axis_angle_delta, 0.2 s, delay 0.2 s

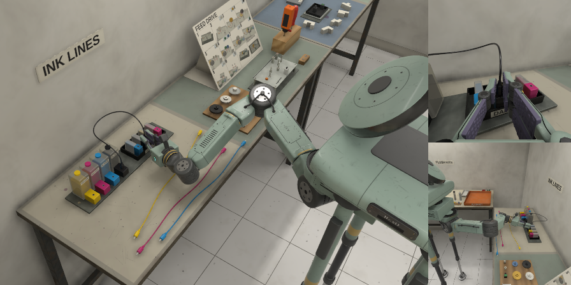R 830 194 75, 98 -14 -15, -14 -99 1, 11. Base. Camera -79 922 1192, 45 -56 -70, -74 -67 6

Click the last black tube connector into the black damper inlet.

position: -0.6 0.2 0.2; rotation: 0.99 -0.15 0.04 0.5; gripper: 2.1
base: 0.0 0.0 0.0
